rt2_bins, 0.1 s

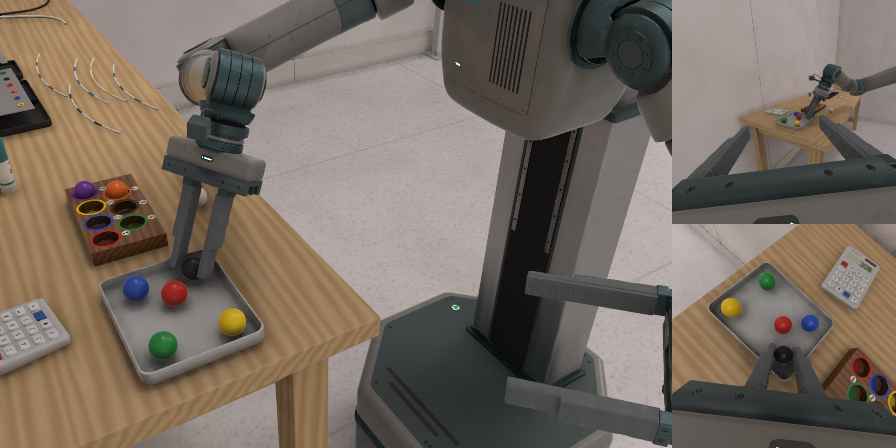R 644 2 31, 41 19 -89, 56 -83 8, 34. L 471 442 171, 62 -78 -7, -78 -62 8, 128. Camera 868 734 608, -44 -70 -57, -85 53 1

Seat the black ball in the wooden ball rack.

0 128 128 138 128 128 128 208 128 128 128 128 128 128 0
